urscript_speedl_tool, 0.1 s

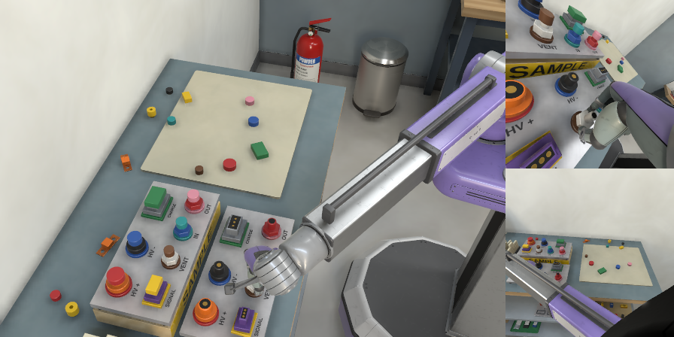R 13 1032 638, 0 100 -1, -21 1 98, 10, tips 14 25 122, 15 67 123, 7 32 70, -8 28 65, -17 31 57. Base. Camera 1086, 1 72 69, 100 -1 0

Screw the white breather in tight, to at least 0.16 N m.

speedl(in_tool([-0.001, 0.002, -0.003, -0.02, 0.00, 0.45]), a=5)
rq_move(228)
set_thumb([0.000, 0.000, 0.000])
set_index([0.000, 0.000, 0.000])
set_middle([0.000, 0.000, 0.000])
set_ring([0.000, 0.000, 0.000])
set_little([0.000, 0.000, 0.000])
set_base([0.000, 0.000, 0.00])
